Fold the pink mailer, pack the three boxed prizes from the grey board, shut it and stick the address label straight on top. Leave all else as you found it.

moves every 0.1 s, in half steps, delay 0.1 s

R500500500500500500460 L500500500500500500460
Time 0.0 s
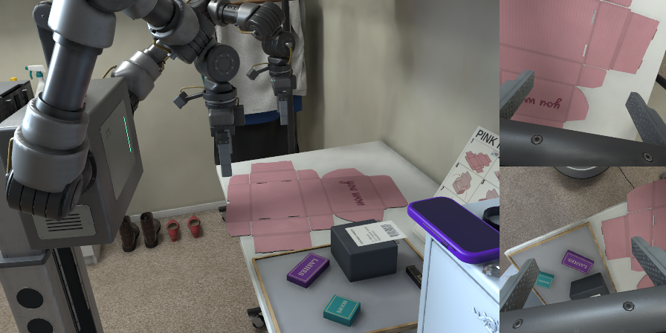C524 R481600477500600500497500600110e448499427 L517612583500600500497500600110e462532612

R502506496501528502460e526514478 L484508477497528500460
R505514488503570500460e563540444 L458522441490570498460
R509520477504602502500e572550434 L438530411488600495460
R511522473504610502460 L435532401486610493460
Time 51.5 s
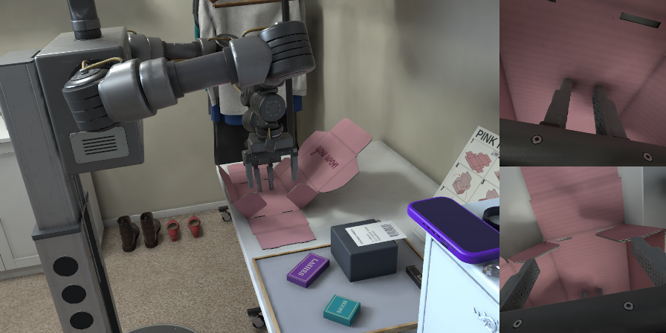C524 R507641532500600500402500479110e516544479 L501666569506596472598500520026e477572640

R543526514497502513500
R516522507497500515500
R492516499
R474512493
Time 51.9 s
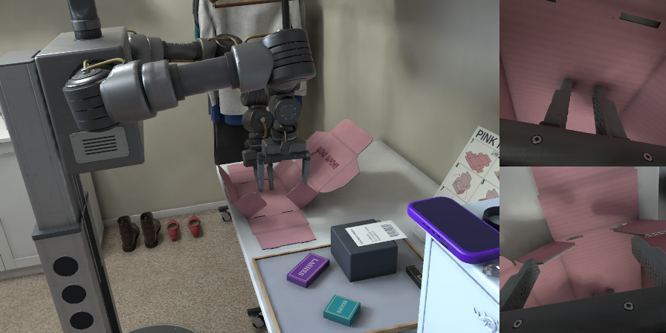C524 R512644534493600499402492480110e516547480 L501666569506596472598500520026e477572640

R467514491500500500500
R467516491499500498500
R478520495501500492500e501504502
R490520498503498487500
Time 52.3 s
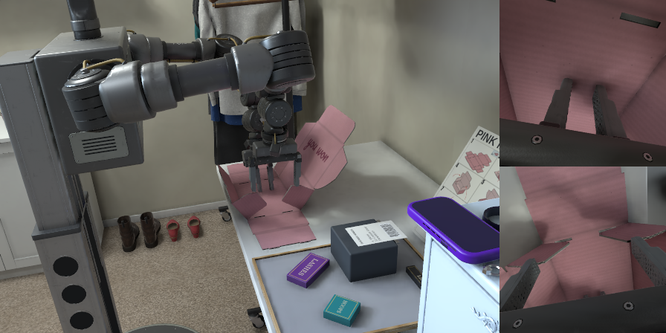C524 R506645533496600499402496480109e516548480 L501666569506596472598500520026e477572640

R497520500
R500520500500500500484
R499524498
R498526501500500500469
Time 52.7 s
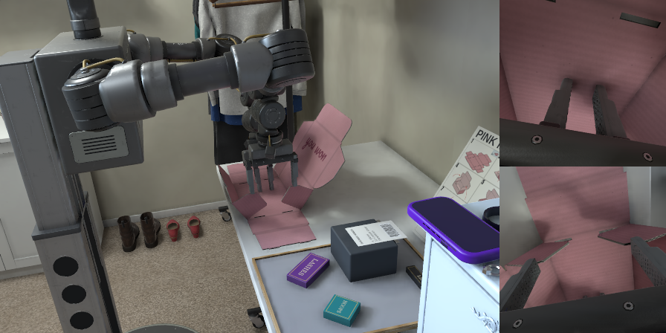C524 R506646533501600500402501480095e516548480 L501666569506596472598499520026e477572640

R498526501
R498524501500500500483
R498526501
R500526500500500500487
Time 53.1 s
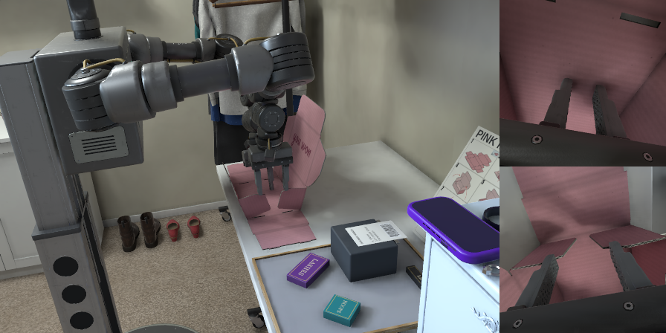C524 R505648533501600500402501480061e516549481 L501666569506596472598500520026e477572640

R498530501
R500526503501500502490
R498530501
R498528501500500503491
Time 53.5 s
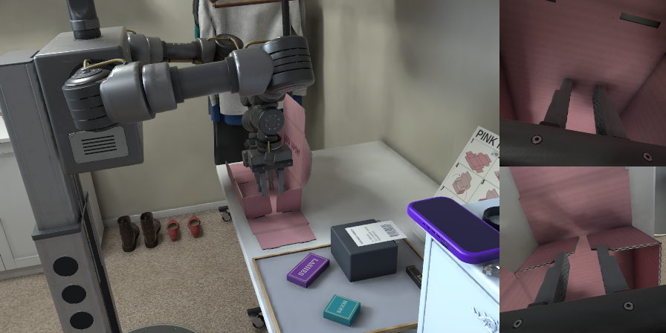C524 R505650533501600500402501480033e516551481 L501666569506596472598499520026e477572640

hold
hold
R500518500
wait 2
L498494504498500501500
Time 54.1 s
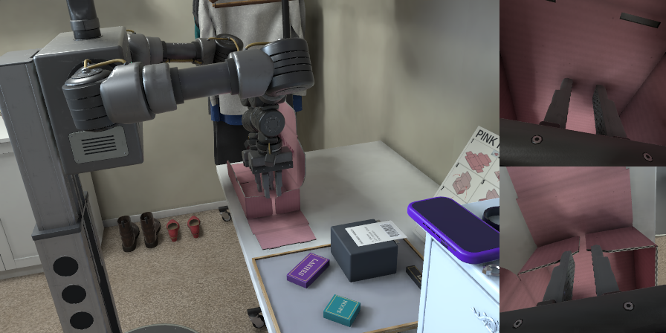C524 R505651533500600500402500479021e516552482 L501666569506596472598499520026e477572640

L496472514497498500474
R500518500 L488458539492498499500
L474460569487500497500
L462470592485500497500e418480611
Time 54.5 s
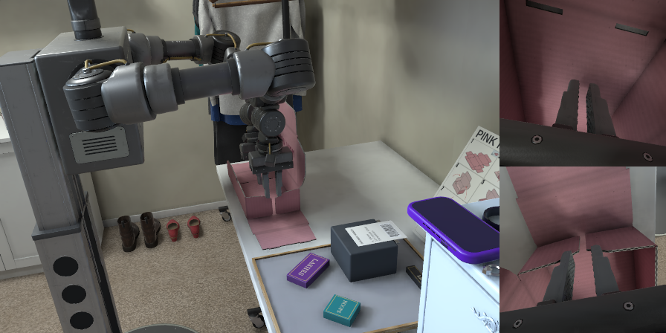C524 R505651533500600500402500479021e516552482 L498659577507594468598500520000e471568651

L454480601487500497500e405482611
L443488603e405484595
L433492598e405486583
L424496590504500502500e412488566
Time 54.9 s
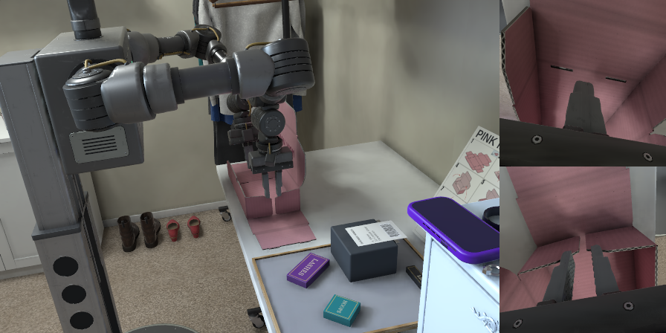C524 R505651533500600500402500479021e516552482 L486655597509592462598499520000e452565671

L415502579508500504500e419488555
L407506544508500504500
L409504503
L442504452
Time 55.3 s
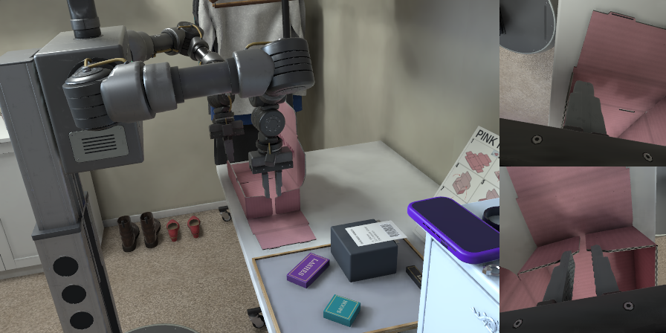C524 R505651533500600500402500479021e516552482 L470656607508594466598499521000e440563679

L484502425
L526502447
L548504491
L558504514e517490489
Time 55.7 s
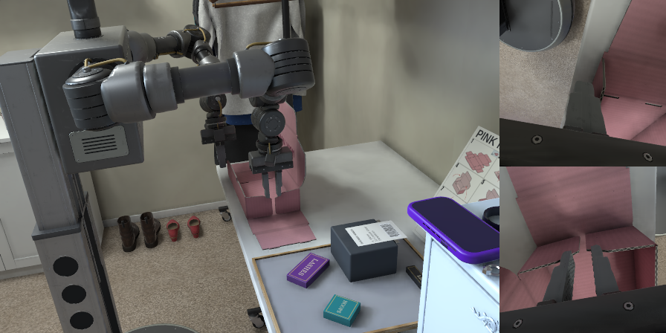C524 R505651533500600500402500479021e516552482 L470656597507594467598500521000e447566674

L562504508e524488485
L564504493
L563504478
L554504465
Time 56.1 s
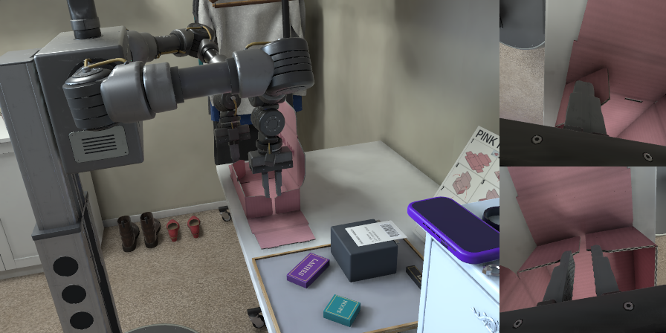C524 R505651534500600500402500480021e516552482 L481657597507594466598500520000e453565670

L544504456503500500500
L530504449508500501500
L518502443514500501500
L505500441518500503500
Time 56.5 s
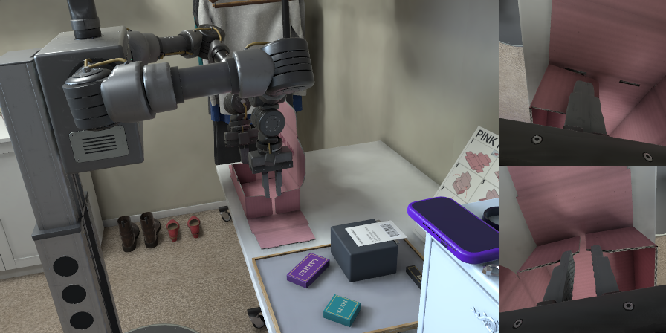C524 R505651534500600500402500479021e516552482 L487657587506596471598500520000e464565659

L495498441519500505500e570482415
L481498446517500504500e560484419
L473498455511500504500e541492437
L477500472e522498461
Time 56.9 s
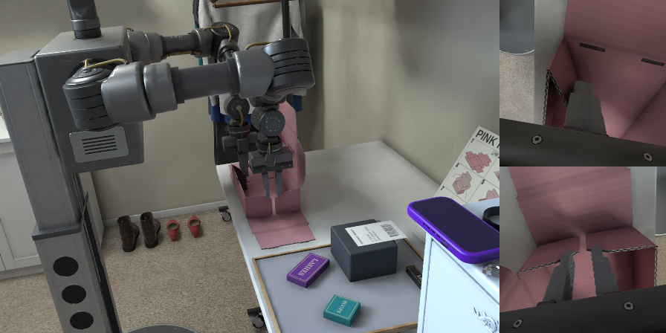C524 R505651534500600500402500479021e516552482 L483656576504598482598500520000e476562644

L494502492
L521504519494500500500
L542506541489500499500
L539506562483498496500
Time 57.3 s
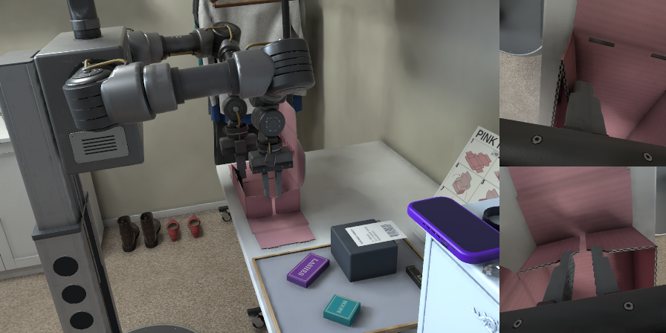C524 R505651534500600500402500479021e516552482 L486657578504598480598500520000e474563647

L522504570479500494500
L499502574481500495500
L492500575483500496500
L517498582484498487500e412504576
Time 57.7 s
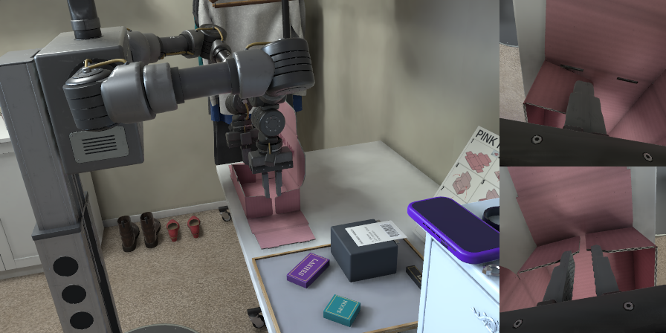C524 R505651534500600500402500479021e516552482 L487657593507594467598500520000e458565665

L557496593479496478500e409502572
L582496601477496472500
L588498596474496469500
L598500569469496469500
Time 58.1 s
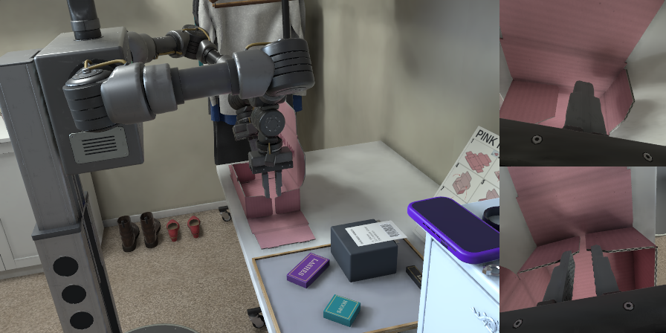C524 R505651534500600500402500479021e516552482 L500656611523586454596487524000e442567678

L603506536467496470500
L589504478476498478500
L561502433487498488500e541526471
L533498433
